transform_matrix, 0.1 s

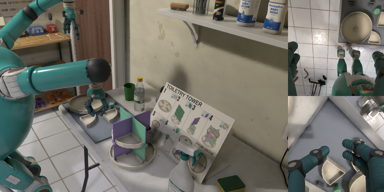R 396 -215 860, -1 -1 -100, -69 73 0, 22, tips 0 -20 145, 12 19 147, -12 19 147. L 473 186 1163, 0 0 -100, 0 -100 0, 126, tips 0 75 145, 12 -74 147, -12 -74 147. Base. Camera -109 -1228 1571, 55 69 -48, 79 -61 2
right matrix: -0.727 -0.687 -0.008 0.396 -0.687 0.727 -0.009 -0.215 0.012 -0.001 -1.000 0.860; gripper: 0.022; thumb: 0.000 -0.020 0.145; index: 0.012 0.019 0.147; middle: -0.012 0.019 0.147
left matrix: 1.000 0.001 -0.003 0.473 0.001 -1.000 0.004 0.186 -0.003 -0.004 -1.000 1.163; gripper: 0.126; thumb: 0.000 0.075 0.145; index: 0.012 -0.074 0.147; middle: -0.012 -0.074 0.147
base: 0.000 0.000 0.000

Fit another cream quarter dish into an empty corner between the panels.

right matrix: -0.727 -0.687 0.004 0.410 -0.687 0.727 -0.008 -0.168 0.003 -0.009 -1.000 0.838
left matrix: 1.000 0.001 -0.003 0.473 0.001 -1.000 0.003 0.187 -0.003 -0.003 -1.000 1.164
